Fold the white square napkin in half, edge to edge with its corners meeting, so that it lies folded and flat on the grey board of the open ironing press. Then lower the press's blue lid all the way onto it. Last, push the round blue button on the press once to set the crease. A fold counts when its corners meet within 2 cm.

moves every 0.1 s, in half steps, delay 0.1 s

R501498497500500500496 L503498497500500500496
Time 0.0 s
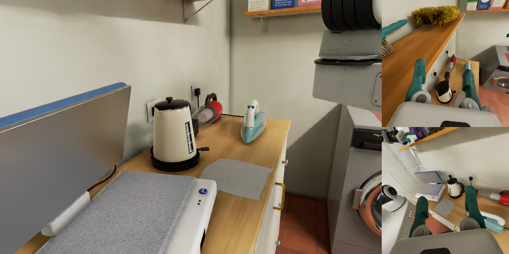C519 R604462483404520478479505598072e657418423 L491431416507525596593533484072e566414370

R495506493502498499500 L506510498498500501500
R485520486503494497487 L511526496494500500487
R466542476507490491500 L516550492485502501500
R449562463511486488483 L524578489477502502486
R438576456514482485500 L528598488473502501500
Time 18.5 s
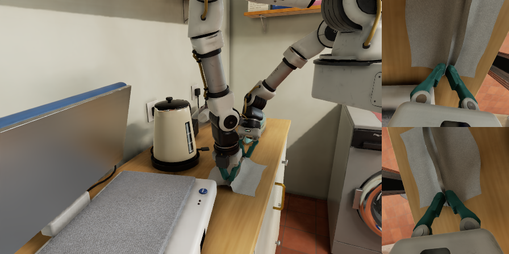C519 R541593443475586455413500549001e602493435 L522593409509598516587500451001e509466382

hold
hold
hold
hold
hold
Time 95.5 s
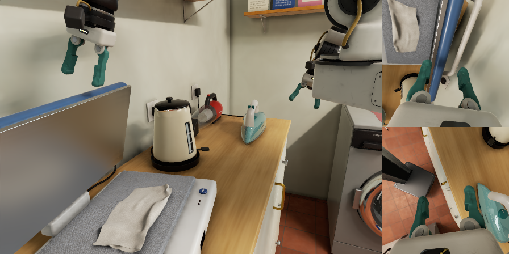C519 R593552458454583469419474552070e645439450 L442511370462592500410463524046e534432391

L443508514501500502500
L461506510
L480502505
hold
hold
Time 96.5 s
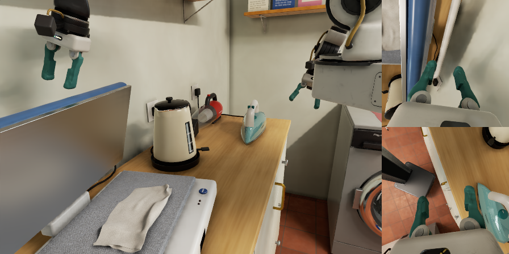C519 R593552458454583469419474552070e646439450 L431513374462592500410463523034e524442392

hold
hold
L500510500
L498524501
L496534499
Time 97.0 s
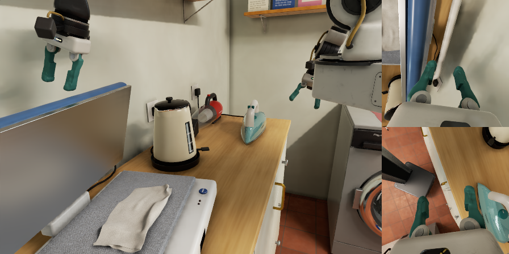C519 R594552458454583469419474552070e646439450 L430515374462592500410463523034e524443392

L496538499
L496536499
L496530501
L498522501
L498518501501502502478
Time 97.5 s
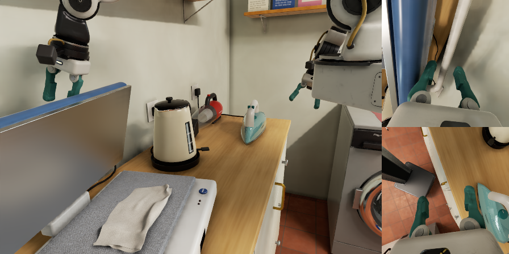C519 R593552458454583469419474552070e646439450 L428525374462592500410463523034e520448393

L500512500
L501504497500500500500
hold
L502498499
L500496500500500500497
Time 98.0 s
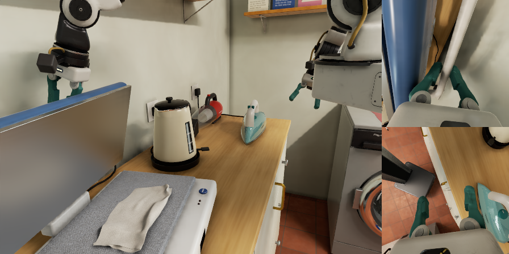C519 R594552458454583469419474552070e646439450 L428527374462592500410463524013e519450392

hold
hold
L518498496501500504500
L536500489502500506496e521464493
L562504484501500504508e529450487
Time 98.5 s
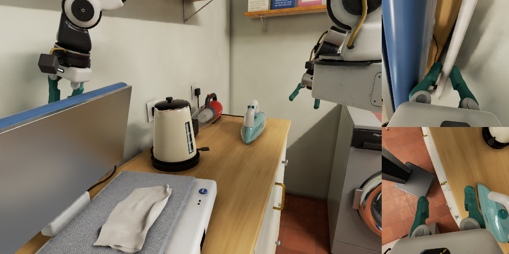C519 R593552458454583469419475552070e646439450 L429527374460592500411461523013e519449392

L579508478504502505490e534446483
L586514478504502505500e532450478
L582518479503500503500e528456471
L555512487
L523504494500500500500
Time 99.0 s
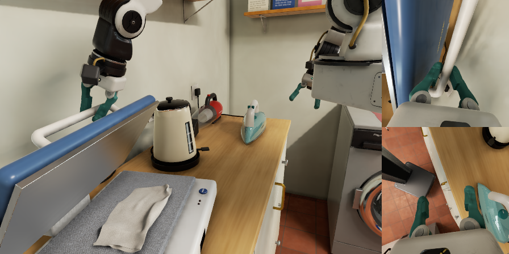C519 R594552458454583469419474552070e646439450 L447531369456590503413456523011e528435387

hold
hold
hold
L506496498
hold
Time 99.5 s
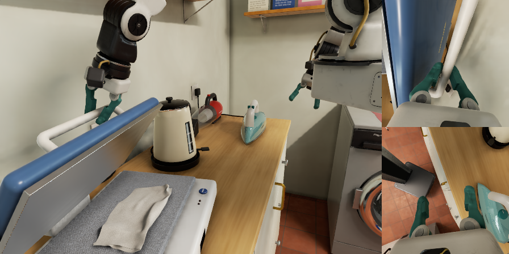C519 R593552458454583469419475552070e646439451 L448532369456590503413457523009e528434386

hold
hold
hold
hold
hold
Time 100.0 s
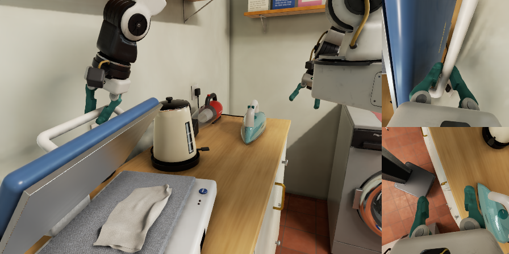C519 R593552458454583469419475552070e646439451 L448532369456590503413457523009e528434386

hold
hold
L521502494501500502500
L541512490501500504500
L560526485504500505500
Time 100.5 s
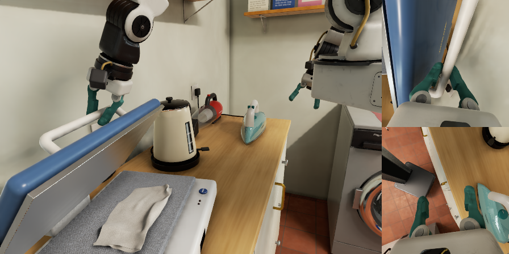C519 R593552458454583469419475552070e646439451 L450533369455589503414455523009e529434385

L570534481506500504500
L564534483504500505504
L555532487
L553534488503500501500
L554542489503500503500
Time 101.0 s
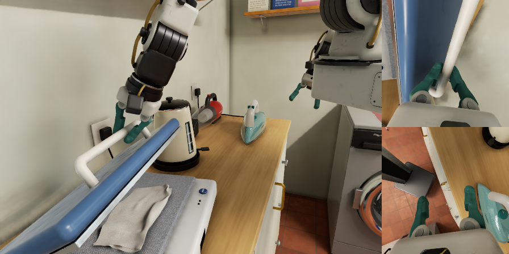C519 R593552458454583469419475552070e646439451 L461541366451587506416451522009e530430371

L555550487501500504500
L551552488502500506500
L543550489
L535542490501500504500
L529534492
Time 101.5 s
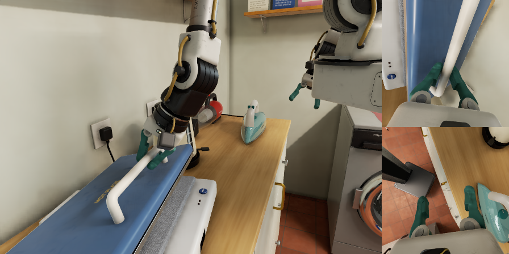C519 R593552458454583469419474552070e646439451 L473556363447584508418447521009e523439380

L525530493501500502500
L521526494501500502500
L520522495
L520522495501498502500
L518520496
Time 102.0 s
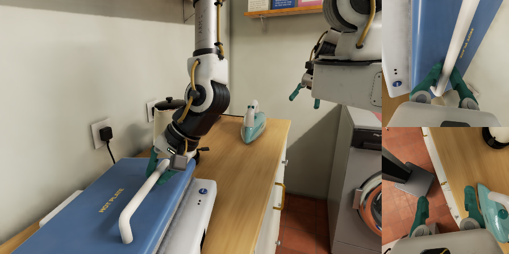C519 R593552458454583469419475552070e646439450 L476564362445583509420444521009e518447383

L516516497500500500500
L514510497
hold
hold
L512498498499500498516
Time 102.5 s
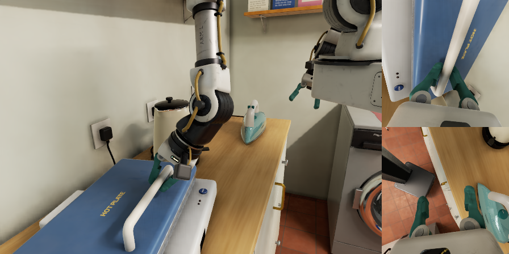C519 R593552458454583469419475552070e646439451 L477567362444582510421443521009e515451384

L512496498499500498535
L512494498
L508488497
L509480497e509480490
L518470498500500500497
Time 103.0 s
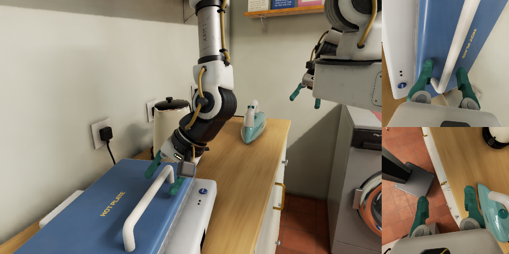C519 R594552458454583469419474552070e646439451 L479566361444583509420444521044e516450384

L532460499501500497500
L544456505500500494485
L559464522499500485500
L570478537496502478484
L571494545495502474500
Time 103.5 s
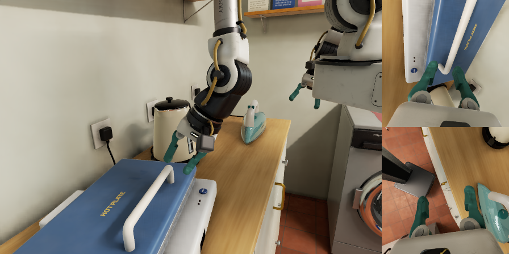C519 R593552458454583469419474552070e645439451 L488557363449585509417448521029e524438383

L566508549498502475492
L553526547500502481500
L539542543500500487497
L527552541
L519554536499500498495
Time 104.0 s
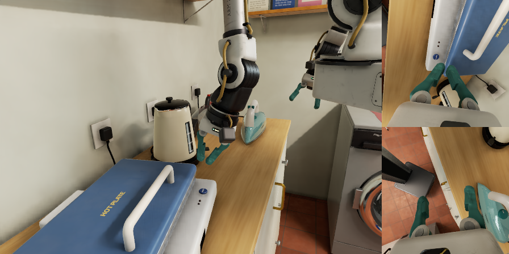C519 R593552458454583469419474552070e645439450 L503562376466594507409465523003e528437391

L512546528
L509532520
L508516510
hold
hold
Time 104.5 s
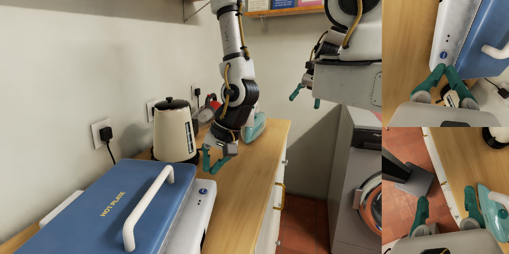C519 R593552458454583469419474552070e645439450 L506572382466594507409465523000e524448401

hold
L496512499
L487526500
L484536502
L484540502499502498500
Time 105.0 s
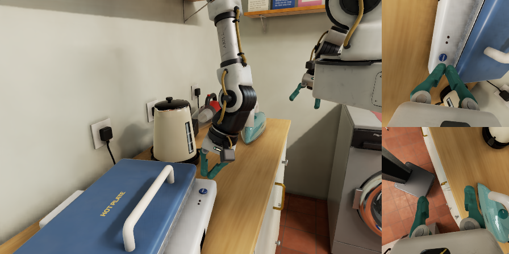C519 R594552458454583469419474552070e645439450 L504576382466594507409465523000e523451401

L488536502
L494526500
L497518499
L500516500
L502512499
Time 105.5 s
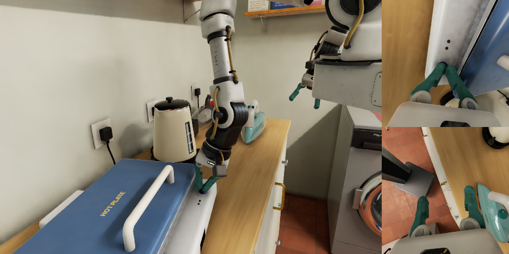C519 R593552458454583469419474552070e645439450 L501584383467594507409466524000e519460402

L502510499
hold
hold
hold
L504490499e500488494
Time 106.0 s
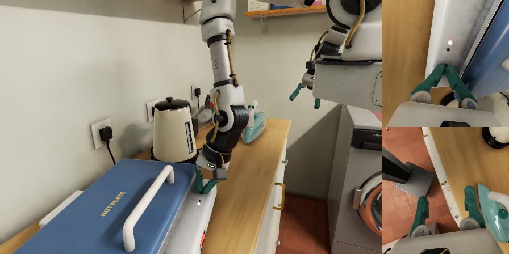C519 R594552458454583469419474552070e645439451 L501585383467594507409466524000e518462403

L506474498
L505458496
L508450493500500500517
L516446479499500496500
L521446463499500492540
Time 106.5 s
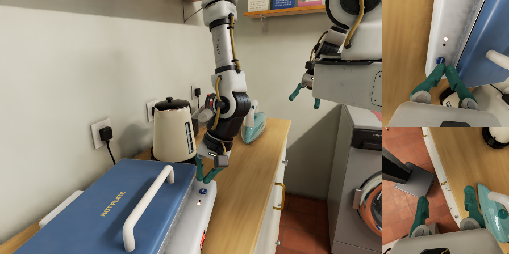C519 R593552458454583469419474552070e645439451 L502577382467594507409467524000e521454401

L526450448498500488500
L529452439497500486540
L530454434497500484528
L529456439497500484523
L526466453496500489500
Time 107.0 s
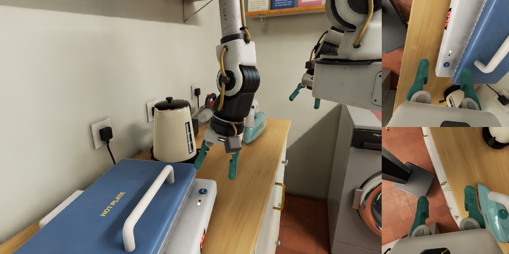C519 R593552458454583469419475552070e645439451 L508565369477597504406477525061e524438386

L518476466497500492500
L510488481
hold
hold
hold
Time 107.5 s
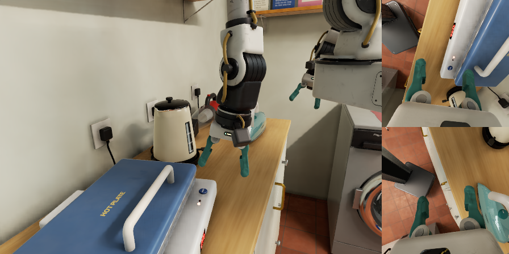C519 R593552458454583469419474552070e645439451 L511560362483598503405483526072e528432376

hold
hold
hold
hold
hold
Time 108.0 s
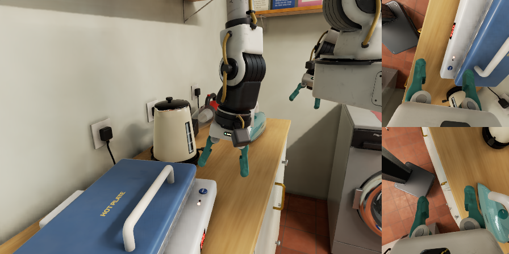C519 R593552458454583469419474552070e645439451 L511560362483598503405483526072e528432376

hold
hold
hold
hold
hold
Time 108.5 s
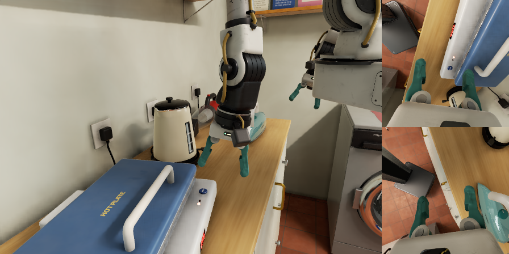C519 R593552458454583469419474552070e645439451 L511560362483598503405483526072e528432376

hold
hold
hold
hold
hold
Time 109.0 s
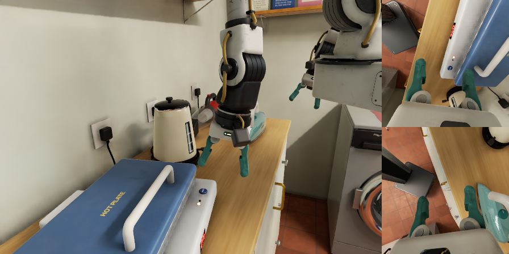C519 R593552458454583469419474552070e645439451 L511560362483598503405483526072e528432376

done
